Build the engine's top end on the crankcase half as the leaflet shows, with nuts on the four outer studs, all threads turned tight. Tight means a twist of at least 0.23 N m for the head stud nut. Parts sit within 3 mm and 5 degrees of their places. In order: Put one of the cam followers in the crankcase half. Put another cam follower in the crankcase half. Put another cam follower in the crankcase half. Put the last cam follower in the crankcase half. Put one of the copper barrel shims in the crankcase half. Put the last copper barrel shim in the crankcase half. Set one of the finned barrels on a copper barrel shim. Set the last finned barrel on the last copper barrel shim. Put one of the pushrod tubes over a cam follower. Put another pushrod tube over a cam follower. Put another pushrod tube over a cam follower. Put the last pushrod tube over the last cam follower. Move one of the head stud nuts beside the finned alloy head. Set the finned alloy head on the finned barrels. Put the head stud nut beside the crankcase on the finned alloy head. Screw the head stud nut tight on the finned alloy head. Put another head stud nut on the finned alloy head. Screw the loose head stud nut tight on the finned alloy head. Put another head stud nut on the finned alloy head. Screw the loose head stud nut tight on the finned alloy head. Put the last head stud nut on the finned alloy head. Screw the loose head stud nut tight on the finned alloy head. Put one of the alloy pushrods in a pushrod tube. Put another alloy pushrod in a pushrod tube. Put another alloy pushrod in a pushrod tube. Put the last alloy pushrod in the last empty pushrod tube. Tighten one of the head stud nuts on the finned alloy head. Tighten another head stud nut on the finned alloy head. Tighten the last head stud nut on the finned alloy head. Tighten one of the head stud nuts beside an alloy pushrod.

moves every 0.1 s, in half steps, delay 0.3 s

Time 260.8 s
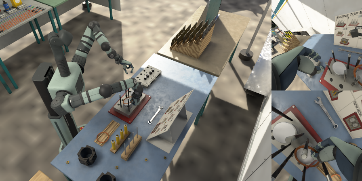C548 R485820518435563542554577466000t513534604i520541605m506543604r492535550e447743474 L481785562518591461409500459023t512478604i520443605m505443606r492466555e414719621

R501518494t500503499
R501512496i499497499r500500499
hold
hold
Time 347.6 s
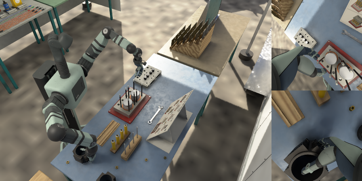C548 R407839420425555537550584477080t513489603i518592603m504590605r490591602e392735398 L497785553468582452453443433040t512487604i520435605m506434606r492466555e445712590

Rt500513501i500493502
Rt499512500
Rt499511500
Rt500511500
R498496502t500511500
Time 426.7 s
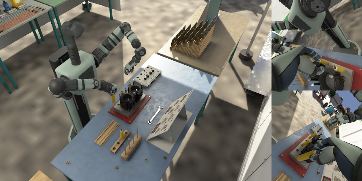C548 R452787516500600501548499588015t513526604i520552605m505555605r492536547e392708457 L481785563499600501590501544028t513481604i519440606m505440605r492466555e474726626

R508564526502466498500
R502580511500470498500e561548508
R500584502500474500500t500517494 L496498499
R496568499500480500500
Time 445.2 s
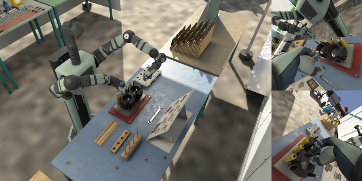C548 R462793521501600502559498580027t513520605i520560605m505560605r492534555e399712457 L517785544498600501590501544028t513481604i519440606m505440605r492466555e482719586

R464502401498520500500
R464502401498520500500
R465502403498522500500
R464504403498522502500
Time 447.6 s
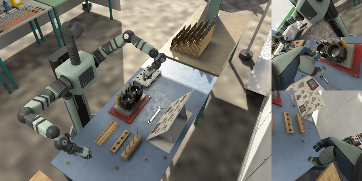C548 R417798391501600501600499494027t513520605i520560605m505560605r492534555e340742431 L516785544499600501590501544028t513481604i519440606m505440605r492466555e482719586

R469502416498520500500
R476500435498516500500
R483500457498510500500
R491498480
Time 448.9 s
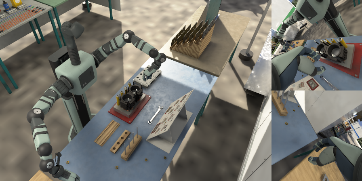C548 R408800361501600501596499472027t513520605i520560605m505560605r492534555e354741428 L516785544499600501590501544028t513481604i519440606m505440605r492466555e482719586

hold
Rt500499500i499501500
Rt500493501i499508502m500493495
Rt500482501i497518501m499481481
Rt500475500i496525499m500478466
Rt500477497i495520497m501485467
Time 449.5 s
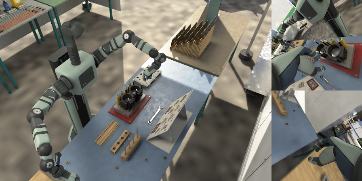C548 R408800361501600501596499472029t513518605i520562606m505558604r492534555e354741428 L516785544499600501590501544028t513481604i519440606m505440605r492466555e482719586

Rt500485497i495512497
Rm500500490
Rm500501495
hold
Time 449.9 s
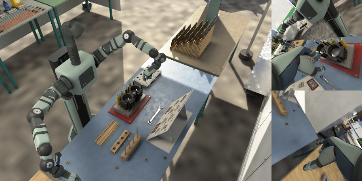C548 R408800361501600501596499472056t513492604i515587605m505536568r492534555e354741428 L516785544499600501590501544028t513481604i519440606m505440605r492466555e482719586

hold
B502502504
B507506515
B514511529
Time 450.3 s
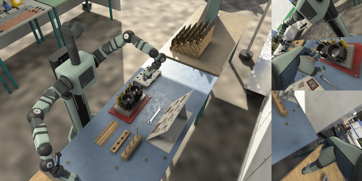C548 R408800361501600501596499472061t513489603i513589604m505537563r492534555e354741428 L516785544499600501590501544028t513481604i519440606m505440605r492466555e482719586

B520517542
B525522553
B529526562
B532528569
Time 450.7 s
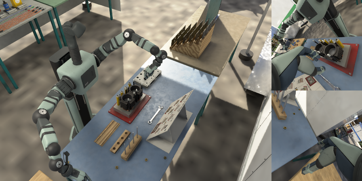C548 R430800365501600501598499480061t513489603i513589604m505537563r492534555e371741428 L523784556499600501586500551028t513481604i519440606m505440605r492466555e486719595

R495496505500502500500 B533529572
B532529571
B531528568
B528525561
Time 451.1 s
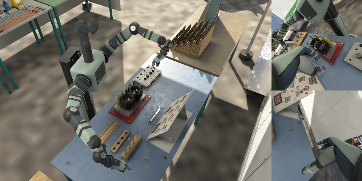C548 R486800383500600501600500500061t513489603i513589604m505537563r492534555e415741432 L538785589498600501574501567028t513481604i519440606m505440605r492466555e493719620

B524521552
B519517541
B513511528
B506505513
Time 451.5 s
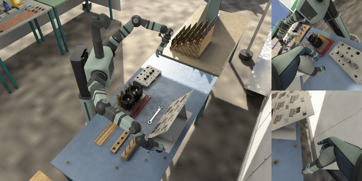C548 R533800411500600501598500519061t513489603i513589604m505537563r492534555e454741444 L545785622498600500560501580028t513481604i519440606m505440605r492466555e495718644

hold
R493500495
hold
hold
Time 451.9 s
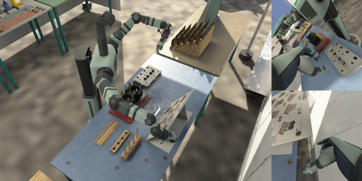C548 R545799420500600501597500524061t513489603i513589604m505537563r492534555e464741449 L546785632498600500555501583028t513481604i519440606m505440605r492466555e494718651

hold
hold
hold
hold
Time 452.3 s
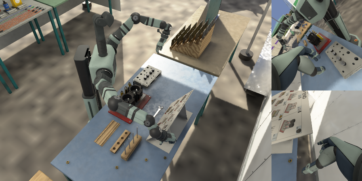C548 R544800419500600501597500524061t513489603i513589604m505537563r492534555e464741449 L546785631498600500556501583028t513481604i519440606m505440605r492466555e495719650

hold
R496510501t500504501i500499500
R496522499t500509500i500496501
R496528497t500512496i500493501
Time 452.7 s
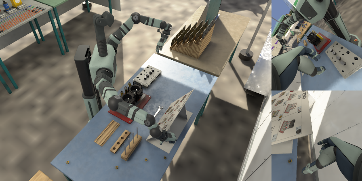C548 R544799419500600501597499524061t513489603i513589604m505537563r492534555e464741449 L545785631498600500556501583028t513481604i519440606m505440605r492466555e494719650

R494528497t500513491i500491498
R494534499t500511488i500490493
R494540499t501510490i500490488
R496544499t501510494i500491489
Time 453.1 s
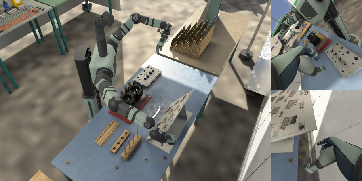C548 R544806418500600501597500524044t513502600i513581605m505537563r492534555e464744448 L546785631498600500556501583028t513481604i519440606m505440605r492466555e495719650

R498544502t501510498i501491493
R496546501t500505499i501491497
R496546501t500503500i501493500
R498546502i500495500
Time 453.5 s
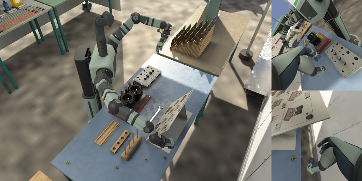C548 R544815417500600501597500524025t514515591i513568592m505537563r492534555e464749447 L545785631498600500556501583028t513481604i519440606m505440605r492466555e495719650

R497546504i500495500
R497546504
R497544504t500502500
R498544502t500500499
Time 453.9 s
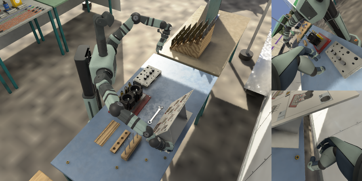C548 R543826417500600501597500524018t514518591i514560592m505537563r492534555e465754447 L545785631498600500556501583028t513481604i519440606m505440605r492466555e495719650

R497542504t500504499i501495499m500500498r500500499
R497540504t500502500i500499500m500499500r500500501
R497538504t500502500i500498499r499500500
R498530502i499502501m500500501r500500501
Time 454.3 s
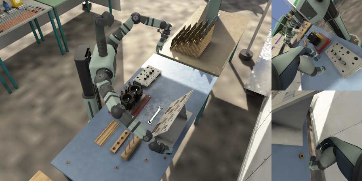C548 R543837417500600501597500524015t514519590i514557591m505537562r492534555e467760447 L545785631498600500556501583028t513481604i519440606m505440605r492466555e495719650

R498522502
R497518504
R497516504i500501500
R498510502
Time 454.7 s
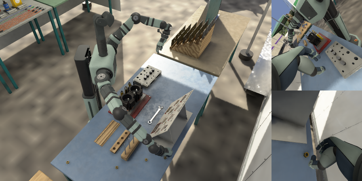C548 R543844417500600501597500524013t514521590i514557592m505536563r492534556e469765448 L545785631498600500556501583028t513481604i519440606m505440605r492466555e495719650

hold
hold
R497496504
hold
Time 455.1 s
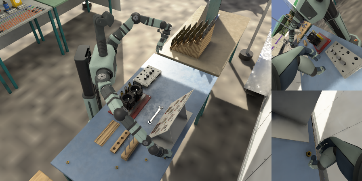C548 R543847417500600501597500524013t514521590i514558592m505537563r492534556e470767449 L545785631498600500556501583028t513481604i519440606m505440605r492466555e495719650

hold
R497504504500492500500
R499510506500484500500
R501516508498484500500
R499522506498488500500
R497528506500494500500
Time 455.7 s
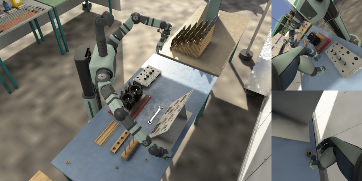C548 R543848417500600501596500529013t514521590i514558592m505537563r492534556e472769450 L545785631498600500556501583028t513481604i519440606m505440605r492466555e495719650

R495530503
R497518504
hold
hold
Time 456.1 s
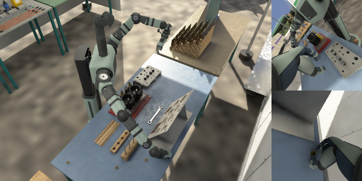C548 R544855418500600501594500535013t514521590i514558592m505537563r492534556e475777453 L545785631498600500556501583028t513481604i519440606m505440605r492466555e494719650

Rt500501500i500498500
Rt501504500i501495500
hold
Rt501504500i501495500
Ri500495500
Rt500499500i500499500
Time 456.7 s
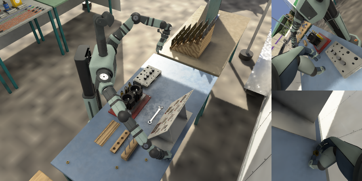C548 R544856418500600501594500534010t514523590i515555592m505537563r492534556e475778453 L545785631498600500556501583028t513481604i519440606m505440605r492466555e495719650

Rt500501499i500497498m500500499r500500499
Rt500505497i501494496m500500497r500500497
R497496504t501509496i502492495
R498486502i501493497m500500497
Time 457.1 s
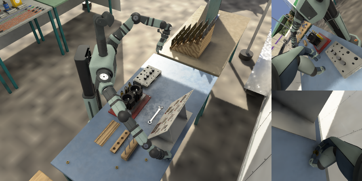C548 R544856418500600501594500534007t515524590i515552592m505537563r492534556e475778453 L545785631498600500556501583028t513481604i519440606m505440605r492466555e495719650

R498476502t501509497i502491496m500500497r500500498
R497476504i501491496r500500498
R497480504m500500497r500500498
R498486502i501491496r500500498
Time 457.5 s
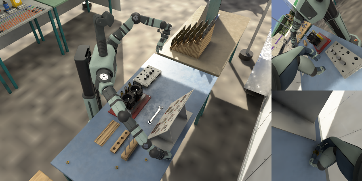C548 R544854418500600501594500534006t515526590i515551591m505537559r492534553e474776452 L546785631498600500556501583028t513481604i519440606m505440605r492466555e494719650

hold
Rm500500498r500500498
hold
hold
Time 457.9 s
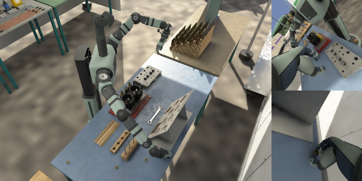C548 R544851418500600501594500534006t515525590i515551591m505537556r492534551e474773451 L545785631498600500556501583028t513481604i519440606m505440605r492466555e494719650

Rm500501498r500501498
R497496504
R497496506
hold
Rr500501499
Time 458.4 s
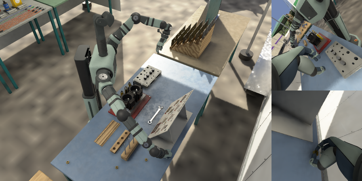C548 R544851418500600501594500534006t515525590i516551592m505538553r492535548e474773451 L545785631498600500556501583028t513481604i519440606m505440605r492466555e494719650

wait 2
R498470502500498500500
R498440502500496500500
R500416502500494500500
R500400502500494500500
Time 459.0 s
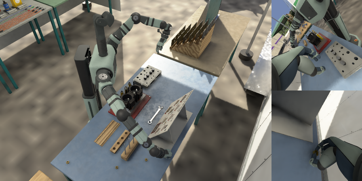C548 R544850418500600501594500535006t515525590i516551592m505538553r492536547e473770451 L545785631498600500556501583028t513481604i519440606m505440605r492466555e494719650

R500392500498494500500
R498392500500492500500
R500392502500492500500
R500392502500492502500
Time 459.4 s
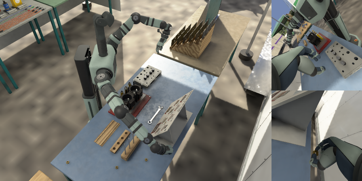C548 R544832418500600501592500539006t515525590i516551592m505538553r492536546e470756449 L545785631498600500556501583028t513481604i519440606m505440605r492466555e494719650

R501392504500492502500e515458517
R501392504500494500500e519464519
R501392508500492500500e522466524
R499396516500492500500e520464526
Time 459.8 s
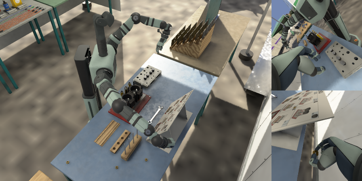C548 R544808417500600501590500544006t515525590i516551592m505538553r492536546e470744451 L545785631498600500556501583028t513481604i519440606m505440605r492466555e495719650

R497414540500492500500
R497436568500490500500
R495474588500490500500
R496508599500492502500
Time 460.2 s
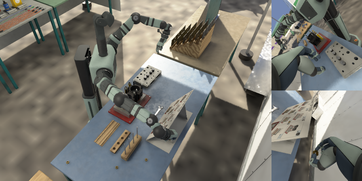C548 R545786420500600501587499549006t515525590i516551592m505538553r492536546e471735455 L546785631498600500556501583028t513481604i519440606m505440605r492466555e494719650

R495524601500492502500
R497528601500492500500
R497530601500492500500
R497530601500492500500
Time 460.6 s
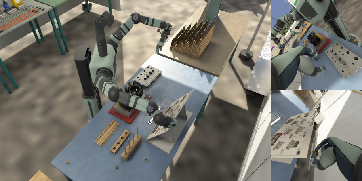C548 R544782439499600500583500555006t515525590i516551592m505538553r492536546e461727454 L545785631498600500556501583028t513481604i519440606m505440605r492466555e495719650

R497530601502492498500
R497530601502494498500
R497530601500494500500e514510500
R497530601500492500500
